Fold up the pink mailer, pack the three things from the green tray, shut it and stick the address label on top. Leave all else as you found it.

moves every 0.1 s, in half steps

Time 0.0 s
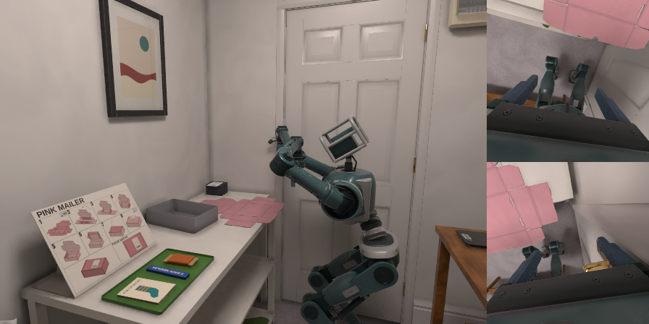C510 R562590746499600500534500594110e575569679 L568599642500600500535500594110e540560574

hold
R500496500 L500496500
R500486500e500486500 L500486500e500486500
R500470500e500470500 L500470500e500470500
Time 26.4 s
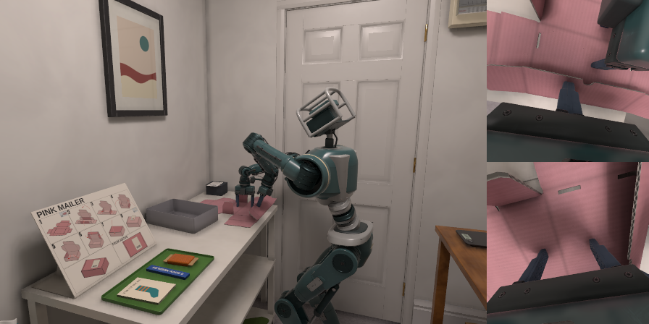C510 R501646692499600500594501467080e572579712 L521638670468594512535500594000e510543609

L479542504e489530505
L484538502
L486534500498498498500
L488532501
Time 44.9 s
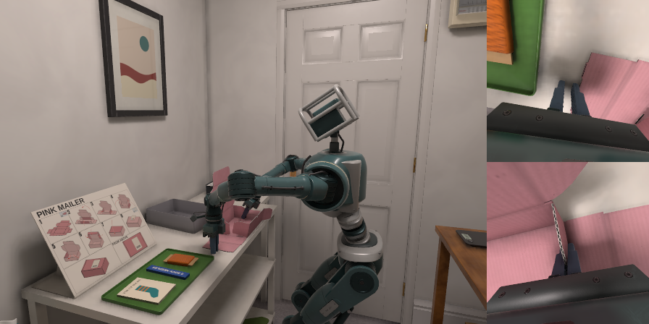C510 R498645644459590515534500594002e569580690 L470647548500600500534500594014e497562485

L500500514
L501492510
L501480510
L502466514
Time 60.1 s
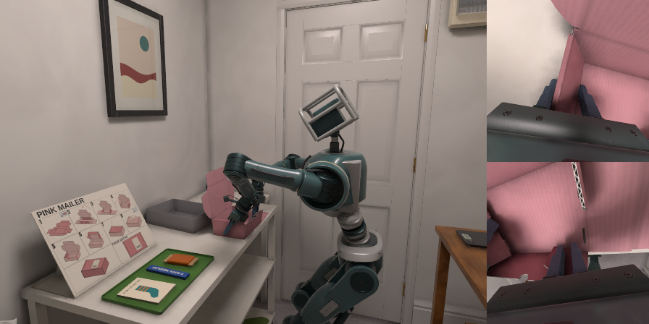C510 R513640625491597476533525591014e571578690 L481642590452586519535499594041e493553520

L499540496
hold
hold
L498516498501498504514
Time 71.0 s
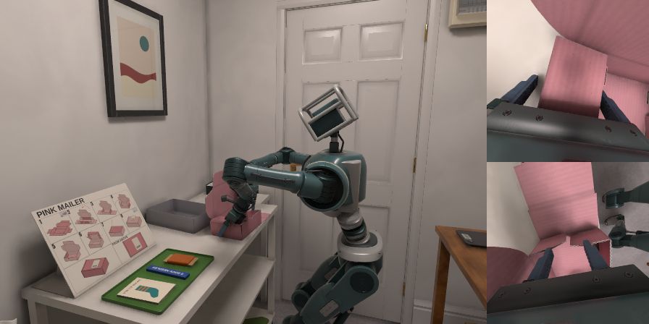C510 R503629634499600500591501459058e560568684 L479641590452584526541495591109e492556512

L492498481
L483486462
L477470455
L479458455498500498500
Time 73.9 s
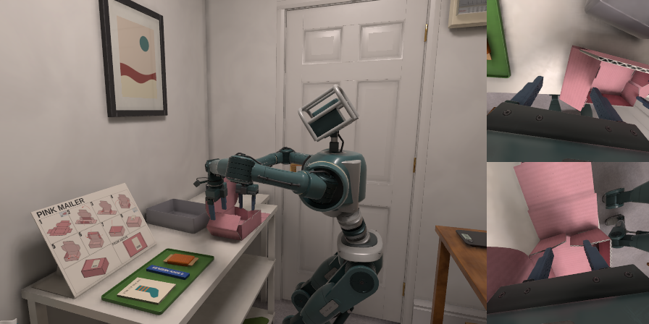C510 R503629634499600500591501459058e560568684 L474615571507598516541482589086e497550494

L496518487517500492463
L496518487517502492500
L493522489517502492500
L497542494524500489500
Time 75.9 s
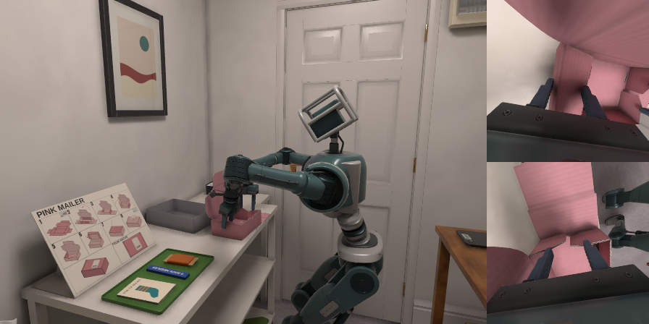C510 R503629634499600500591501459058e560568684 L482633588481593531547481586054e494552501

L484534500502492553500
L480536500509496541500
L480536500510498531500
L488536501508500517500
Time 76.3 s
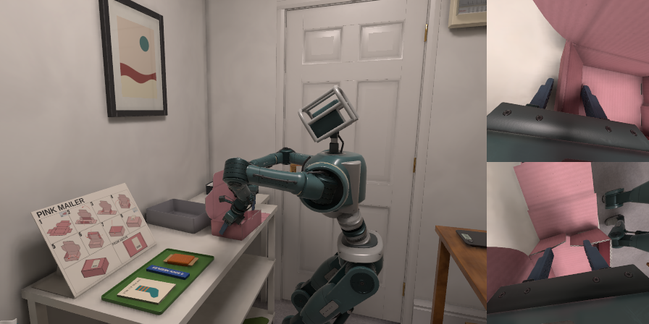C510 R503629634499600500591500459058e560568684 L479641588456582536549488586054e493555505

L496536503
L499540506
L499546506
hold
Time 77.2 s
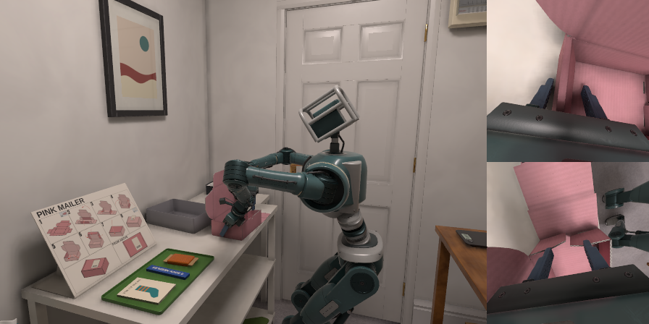C510 R504629634499600500591501458058e560568684 L479642589458583536550488586054e493557507

L491534495495494507460
L487532488489490509460
L488532484487488508460
L488530484487488506466
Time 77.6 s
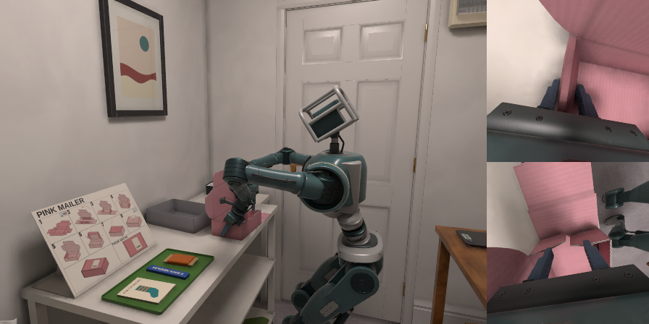C510 R504629634499600499591501458058e560568684 L479643587455586526545497589029e493556510

L490524487493490507500
L489518491
L493506495
L492496497
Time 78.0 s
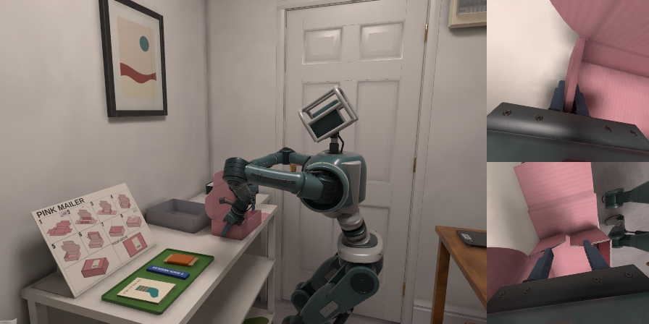C510 R504629634499600500591500458058e560568684 L478643585455586522542499591012e493555511

L494488499
L494486501
L496500503
L496516501
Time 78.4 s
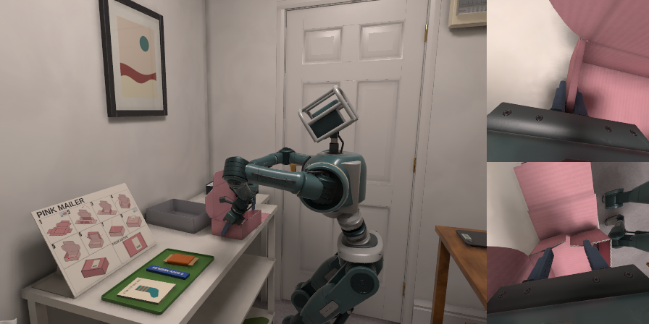C510 R503629634499600500591500458058e560568684 L478643585453586522542500591009e493555511

L496526501
L496530501
L496536500500500502500
L498540500
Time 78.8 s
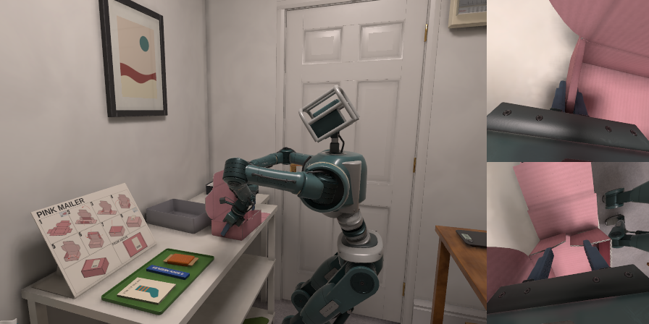C510 R503629634499600500591501458058e560568684 L477643585452585523542500591009e492556510

L498540500
hold
hold
hold
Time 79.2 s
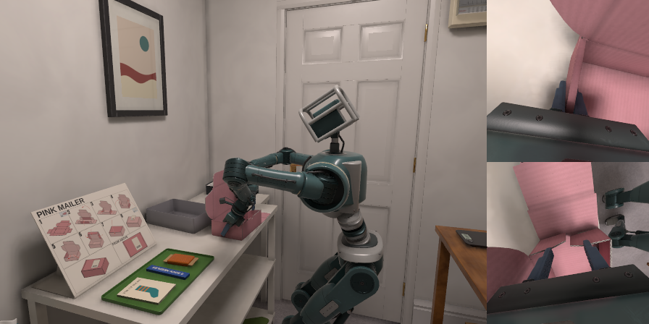C510 R503629634499600500591501458058e560568684 L478643585453585522542500591009e492556511

hold
hold
R498494500500500498460 L496532501
R498476502500494500460 L496524501
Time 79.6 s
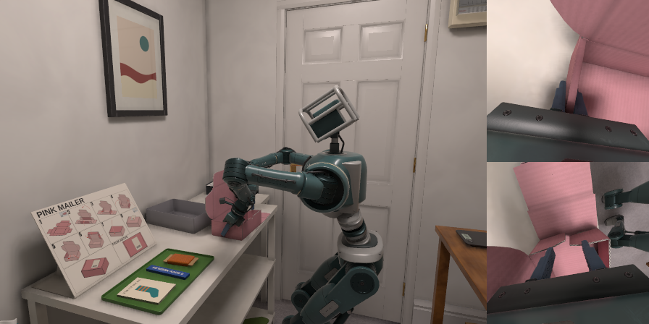C510 R504628634500600500591500459048e560568683 L478643585453586522542500591009e492556511

R506472531500464500462
R524480567500430498500
R532498585500414498500e563498542
R532514585500412498500e564504538
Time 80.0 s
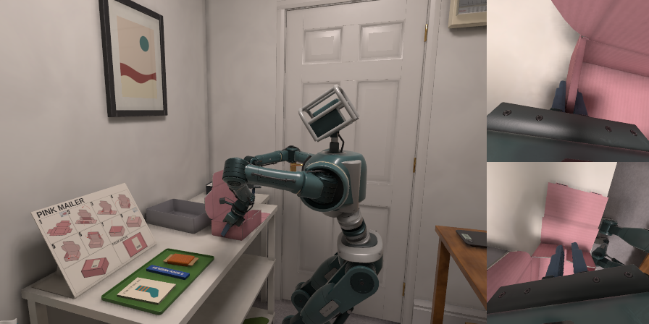C510 R509625648500600500600500509014e569567690 L478643585453586522542500591009e492556511

R532532583500412498500e561512532
R532542583500412498500e561514528
R530546582500412498500
R528544580500414500500
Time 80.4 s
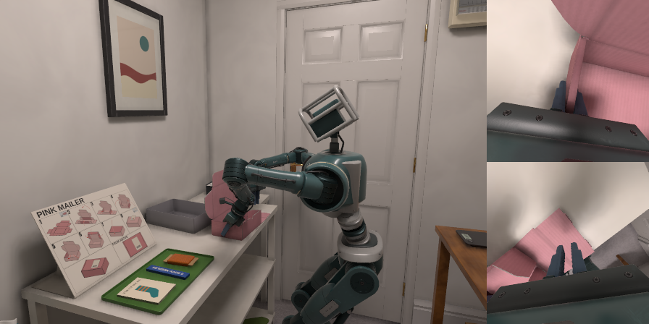C510 R517633666500600500573500569014e582570696 L478643585453586522542500591009e492556511

R526546570500424500500
R521548555500438500500
R510546530500462498500
R501542508
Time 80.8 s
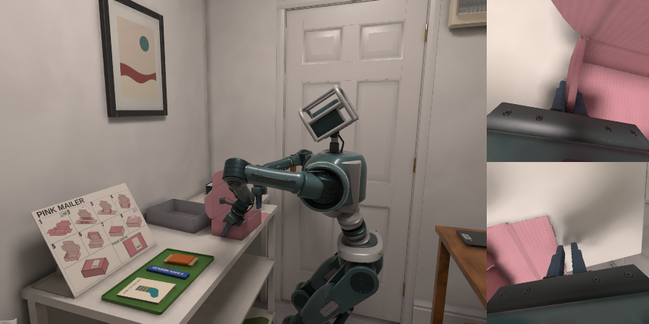C510 R521643675500600500542500591014e590573698 L478643585453586522542500591009e492556511

R496532500
R498524500500500500500
R496514500
hold
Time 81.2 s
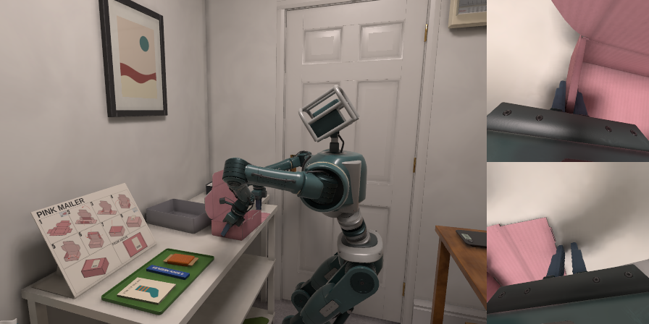C510 R521646675500600500542500591014e589575698 L478643585453586522542500591009e492556511

hold
R497502496
R495500491500498500500
R493502489
R494500487
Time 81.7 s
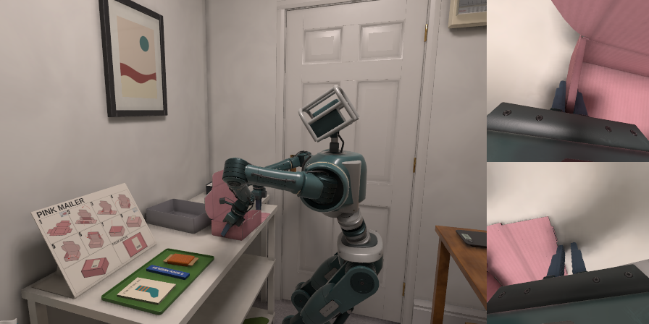C510 R520646674500600501541499591013e589575698 L478643585453586522542500591009e492556511

R494492487
R494482487
R492470483
R489460478
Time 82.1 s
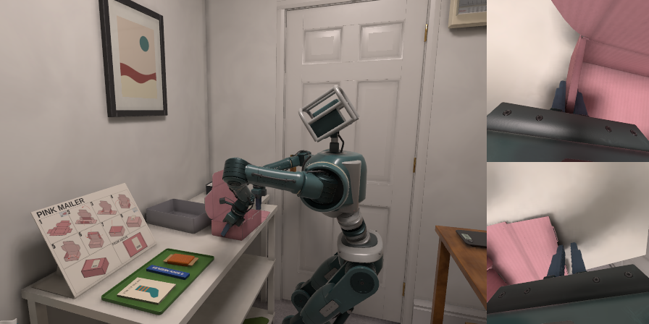C510 R520643674500600501542499591013e589574698 L478643585453586522543500591009e492556510

R484454468
R481454461
R484472470e483484494
hold
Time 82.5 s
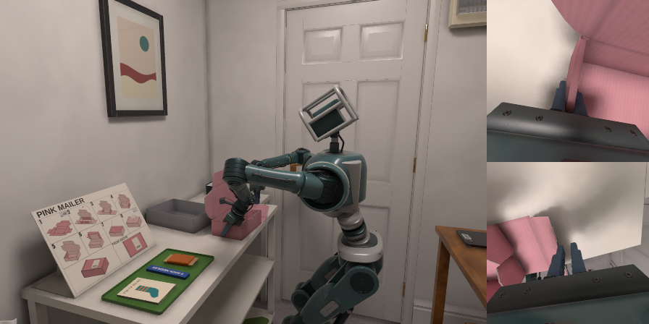C510 R518633669500600501541499591013e586570697 L478643585453586522543500591009e492556511

hold
hold
hold
R487508474481500508500
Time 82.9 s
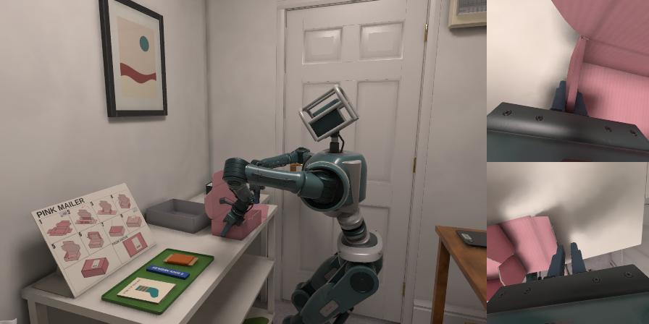C510 R518633668499600499541501591012e586570697 L478643585453586522543500591009e492556511

R479510455460500515500
R480518451443498523500
R483516462436500526500
R487530478453500522500
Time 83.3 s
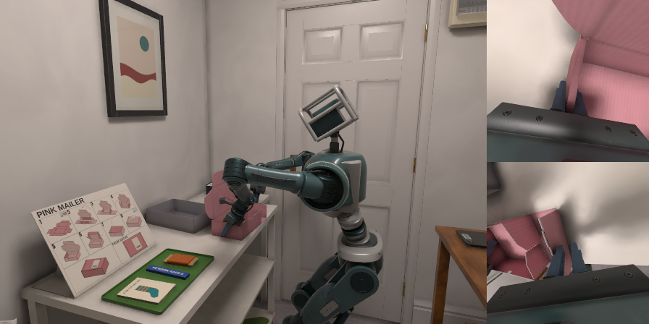C510 R514636659482590460537544582014e594576699 L478643585453586522543500590009e492556511

R491542489474500513500
R495522493487500504500
R493492489
R488468480502500498500
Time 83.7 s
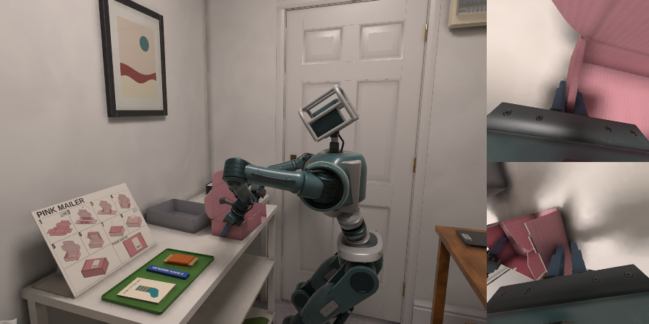C510 R513638657479586453535552578014e596579699 L478643585453586522543500590009e492556511

R485458472504500497500
R481454461506500497500
R476456451508500497500e459476493
R471462442509500495500
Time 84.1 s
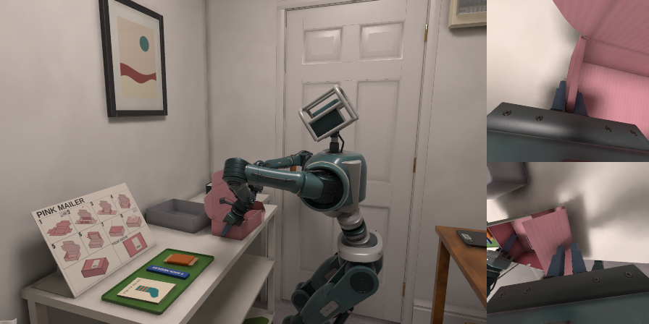C510 R509628648480588457537547580014e591575698 L478643585453586522543500590009e492556511

R471472440509500495500
R481486461
hold
R498502500
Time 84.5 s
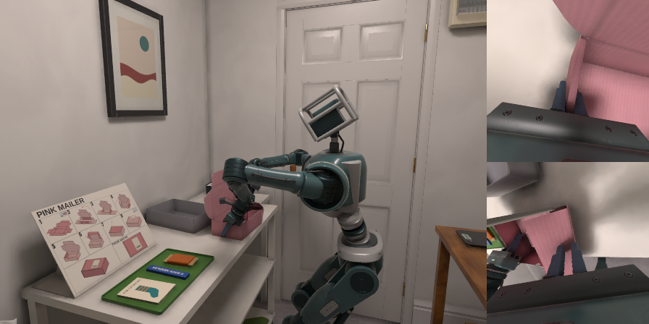C510 R506625642482590460537544582014e583573696 L478643585453586522543500590009e492556511

hold
hold
hold
R498506500496498501540
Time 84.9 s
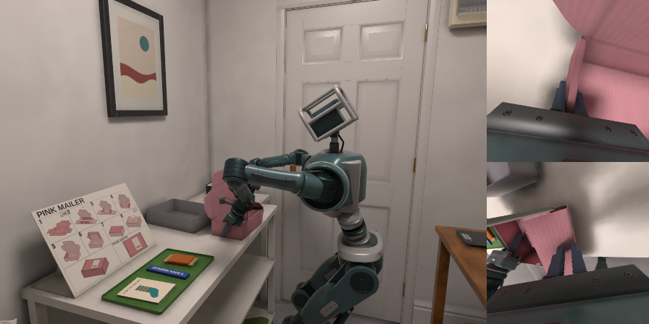C510 R506625642481590460537544582014e583573696 L478643585453586522543500590009e492556511

R498508500489498505500
R498510500485500506500
R496512498483500506500
R495516493485500504500
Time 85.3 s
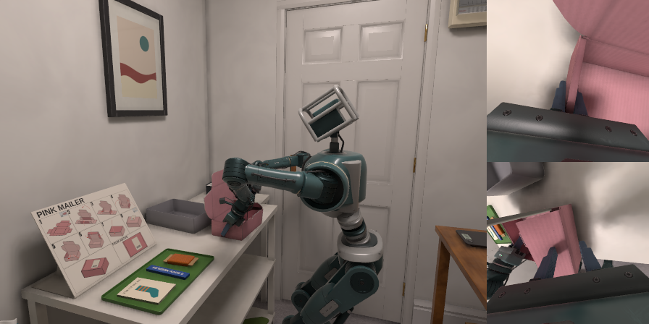C510 R506626641477584450534555576048e586576697 L478643585453586522543500590009e492556511

R491518489487500504500
R488516480
R485512472
R482508466509500495500
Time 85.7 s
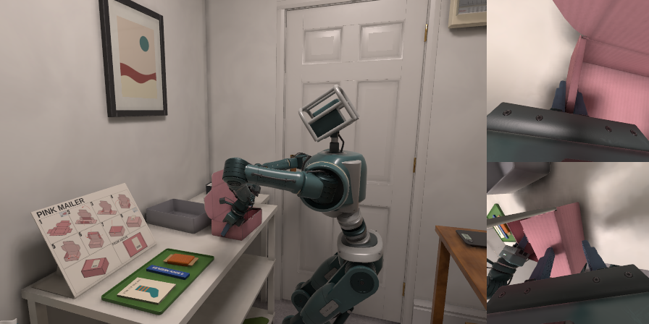C510 R503628636476581447534558574054e585578697 L478643585453586522543500590009e492556511

R482506464517500494500
R486506470532500498500e448468481
R492512483548502504500
R491518495557506513500
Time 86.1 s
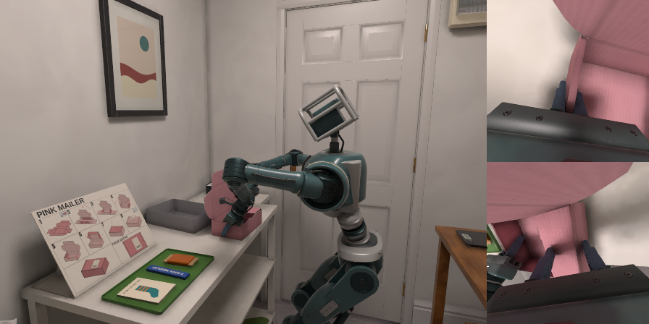C510 R501630631474592472535536587054e575572693 L478643585453586522543500590009e492556511

R490526501558508523500
R487532506550508532500
R489536511540508537500
R486536514526506535500
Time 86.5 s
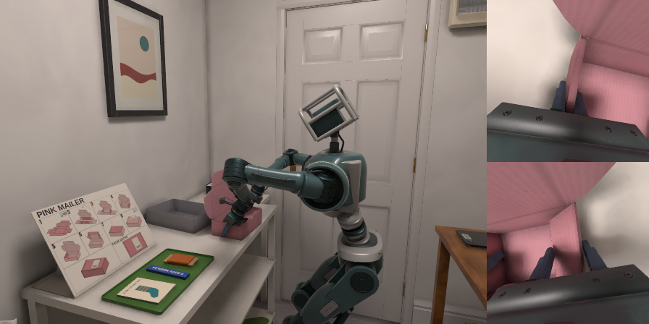C510 R499636632451587506535513593054e567571689 L478643585453586522543500590009e492556511

R486536516517502528500
R489536511508500515500
R492536501
R494538497500500500500
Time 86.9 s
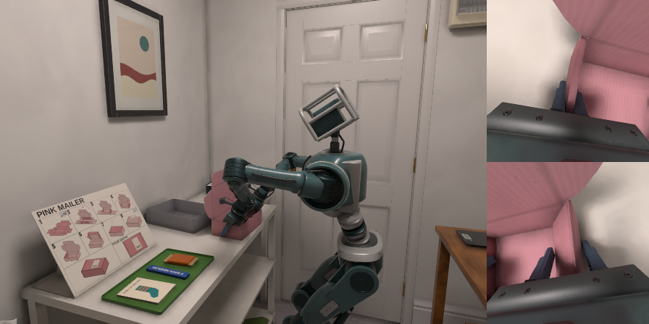C510 R498641633443581511534511593054e567575688 L478643585453586522543500590009e492556511

R496544500
R496544500
hold
hold
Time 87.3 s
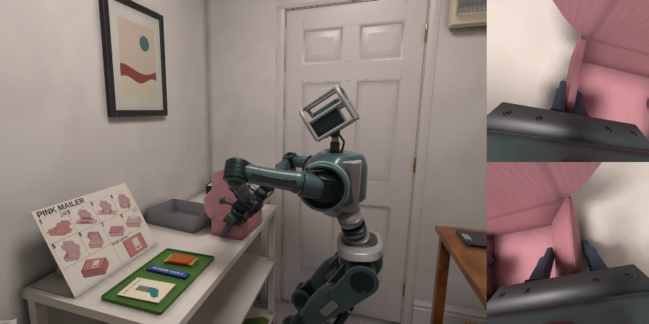C510 R498642632445583509533512594054e566576688 L478643585453586522543500590009e492556511

hold
hold
hold
hold
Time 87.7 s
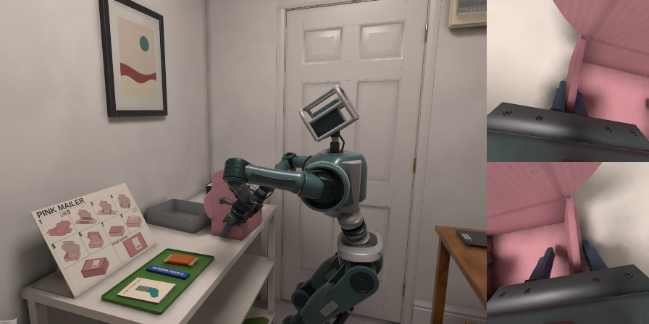C510 R498642632445583510534511594054e566576688 L478643585453586522543500590009e492556511

hold
hold
hold
hold
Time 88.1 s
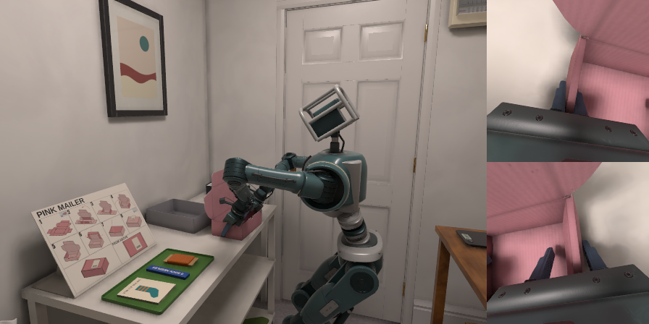C510 R498642632445583510534511594054e565576688 L478643585453586522543500590009e492556511

R499534512506504503460 L498518502500500502540
R502534518510510497460 L498512502500500500540
R505534521513512494460 L498506502500500500540
R505532521511510495465 L498496502502498502540
